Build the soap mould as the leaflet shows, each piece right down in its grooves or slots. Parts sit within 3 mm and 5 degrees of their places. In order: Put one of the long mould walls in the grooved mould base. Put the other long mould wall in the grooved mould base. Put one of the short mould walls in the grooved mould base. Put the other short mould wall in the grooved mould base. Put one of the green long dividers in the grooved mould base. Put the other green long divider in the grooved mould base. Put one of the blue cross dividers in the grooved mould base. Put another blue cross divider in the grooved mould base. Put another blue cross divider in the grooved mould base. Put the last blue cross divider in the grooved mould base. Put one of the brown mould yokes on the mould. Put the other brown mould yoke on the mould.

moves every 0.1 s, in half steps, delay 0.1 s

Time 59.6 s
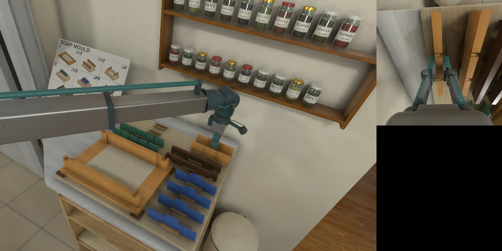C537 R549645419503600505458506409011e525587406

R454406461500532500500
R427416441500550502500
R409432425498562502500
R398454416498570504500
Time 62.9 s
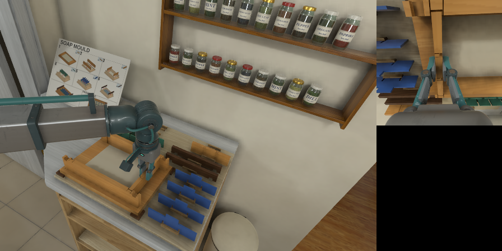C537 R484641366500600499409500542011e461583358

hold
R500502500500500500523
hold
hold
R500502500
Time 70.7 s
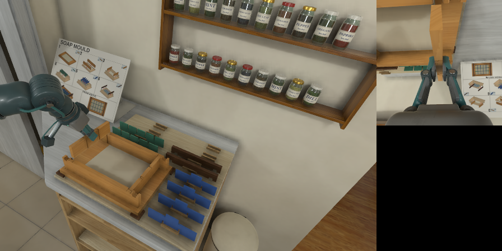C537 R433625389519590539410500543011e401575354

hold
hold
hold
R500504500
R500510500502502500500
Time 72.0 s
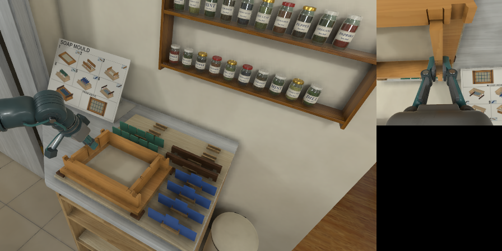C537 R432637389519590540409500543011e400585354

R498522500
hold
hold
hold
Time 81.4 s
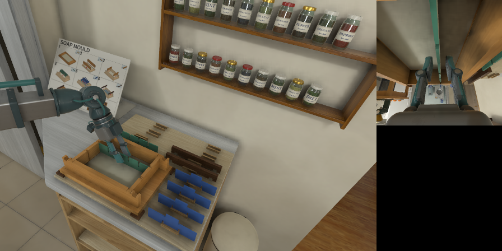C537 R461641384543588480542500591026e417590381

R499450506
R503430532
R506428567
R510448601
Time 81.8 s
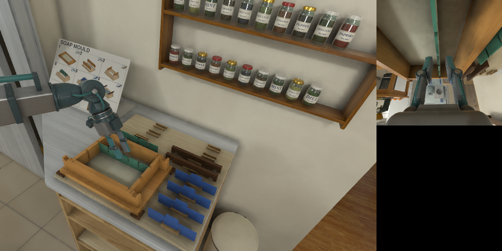C537 R461635385543588480542500591026e417584382

R512472622
R514500628502500500500
R513522620
R509540591
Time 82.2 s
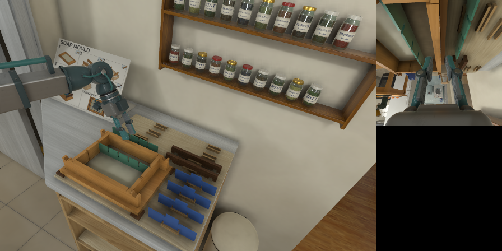C537 R463629406543588480542500591026e421580403

R506546559
R503536528
hold
hold
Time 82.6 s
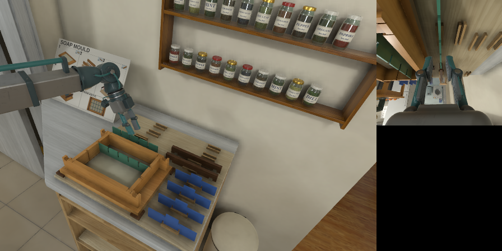C537 R464635416543588480542500591026e422584409

hold
hold
R500524500
R500546500
R500558500
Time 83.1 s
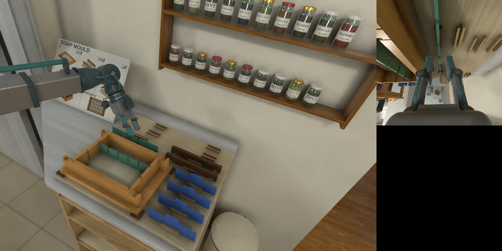C537 R464637416543588481542499591026e422586409

R500552500500500502500
R500532500
hold
R500506500
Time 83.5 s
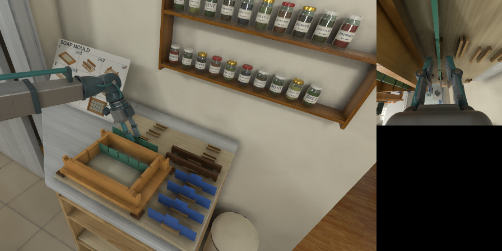C537 R464645416542589481542500591026e422593410

R500502500500500500474
hold
hold
hold
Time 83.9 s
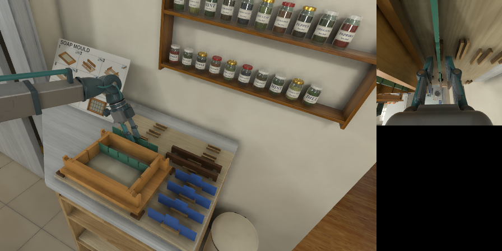C537 R464646416542589481542500591020e422593410

hold
hold
hold
hold
R500476500
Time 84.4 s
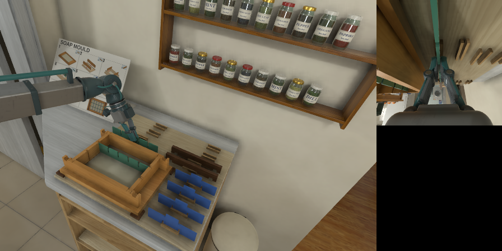C537 R464646416542589481542500591003e422593410

R498452498
R497422488
R495406473
R489406449
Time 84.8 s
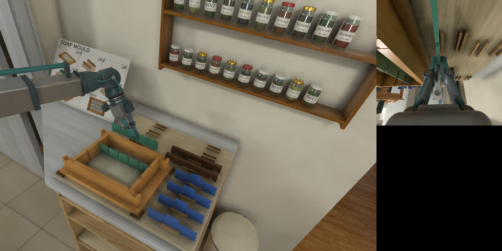C537 R464637415542589481542500591003e422588409

R483416424
R480440400
R477460387
R476480379
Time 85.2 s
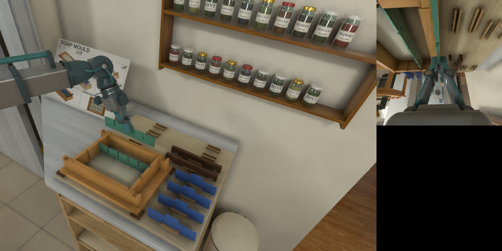C537 R461624400542589481542500591003e418575394

R474494377
R475504381
R476512391
R482518414
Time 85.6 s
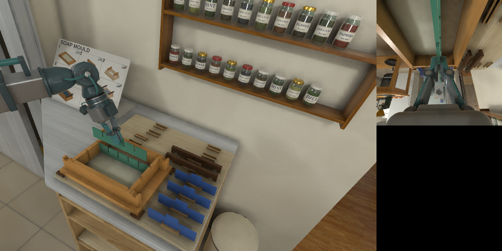C537 R457623382542589481542500591003e414574380

R488522437
R494518463
hold
hold
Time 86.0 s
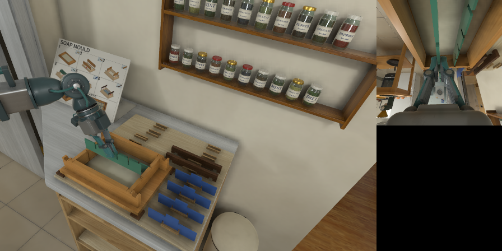C537 R455626372542589481542500591003e411577369

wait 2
R500506502
R500512502
R500518502
R500522500
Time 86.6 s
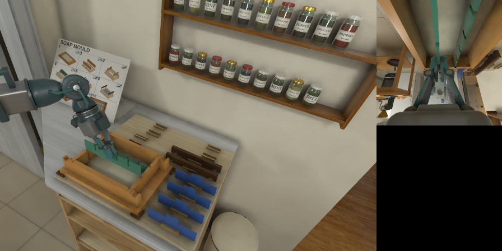C537 R455628372542589481542500591003e411579369

R498532500
R500542500
R500548500
R500550500
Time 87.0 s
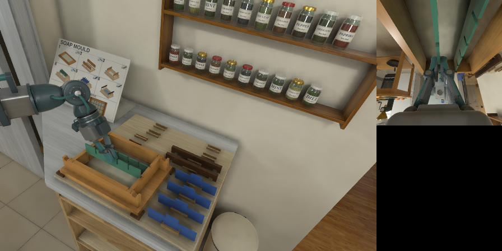C537 R455632372542589481542500591003e411582369

R500544500
R498534500
R500522500
hold
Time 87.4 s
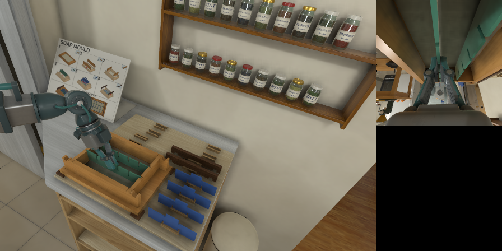C537 R455640372542589480542500591003e410589369

hold
hold
R500504500500500500520
hold
hold
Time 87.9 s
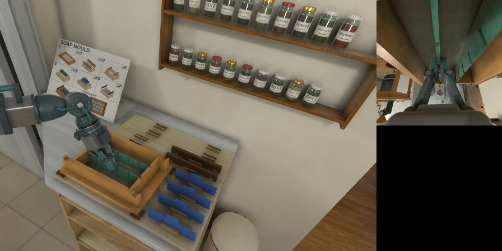C537 R455641372542589481542500591003e411589369

hold
hold
hold
hold
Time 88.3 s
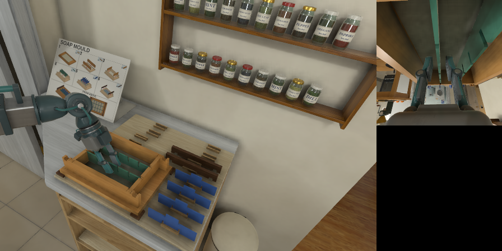C537 R455641372542589481542500591026e411589369

hold
R500476500
R505452494
R526438476
R554438457
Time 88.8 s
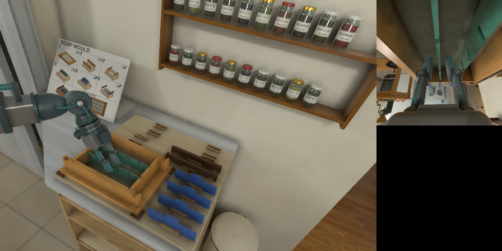C537 R455638372542589481542500591026e411587369

R581454435
R596468425
R602482417
R605490416
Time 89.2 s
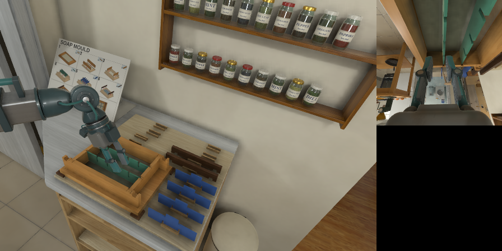C537 R466630363542589481542500591026e420580362

R605496416
R605498416
R605500416
R605504416
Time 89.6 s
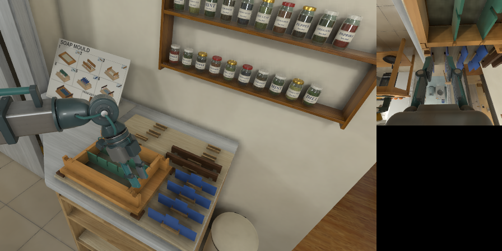C537 R486628348542589481542500591026e441579349

R602508419
R594512425
R576516439
R555520455
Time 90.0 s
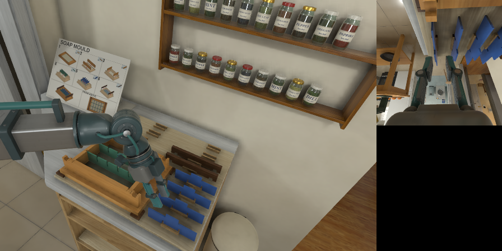C537 R501630336542589481542500591026e453580341

R533516473
hold
hold
hold
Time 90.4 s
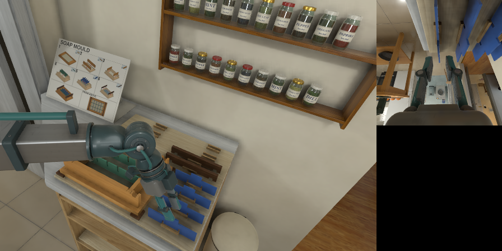C537 R508632330542589481542500591026e460582336

hold
R500524500
R500548500
R498558500498500500500
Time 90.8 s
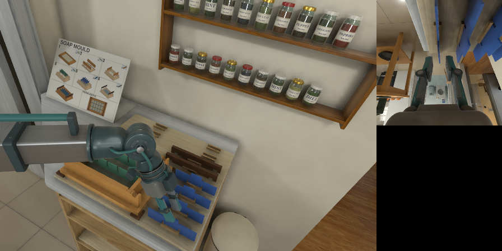C537 R508634330542589481542500591026e460583336

R500552500
R498532500
R500516500
hold
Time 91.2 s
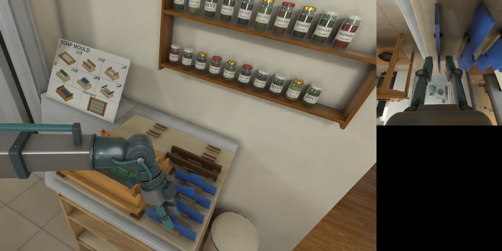C537 R508642330542588480542501591026e459590336

R500502500500500500474
hold
hold
hold
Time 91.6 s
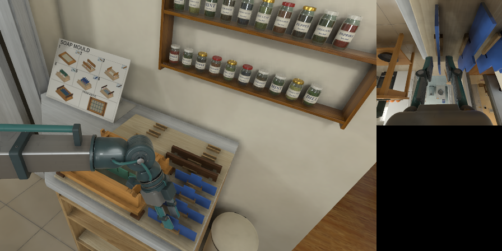C537 R508642330542588480542500591018e459591336

hold
hold
hold
hold
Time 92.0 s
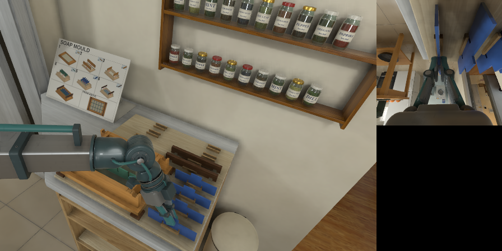C537 R508642330542588480542500591003e459591336

R500474500
R498446502500498500500
R487414511500492500500
R474396522500482500500
R454394540500468498500
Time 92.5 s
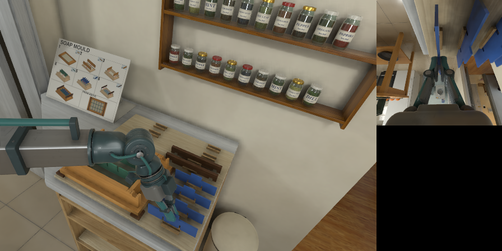C537 R507635330542588480541500591003e459585336

R437402554500454500500
R419422571500442500500
R406440579500434500500
R399458587502428500500
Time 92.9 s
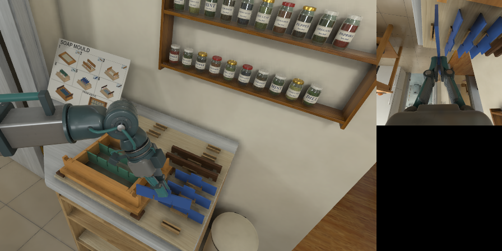C537 R498619338546588490519501598003e448571338

R395472590502426500500
R393484592502424500500
R391494592500422500500
R391500592500422500500
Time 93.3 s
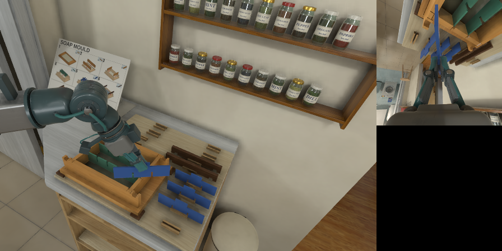C537 R481613353546588510478500598003e431566340

R391504592502422500500
R391510592502422502500
R391516592502424502500
R395526588500426502500
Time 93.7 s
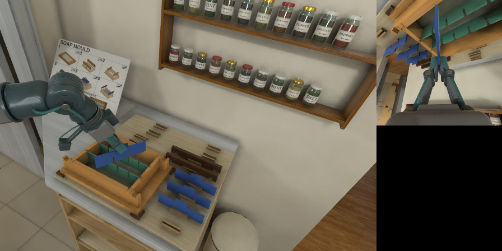C537 R463613368537588529438501579003e418567343

R404534579500434500500
R426544561502448500500
R450546539502464502500
R474536522
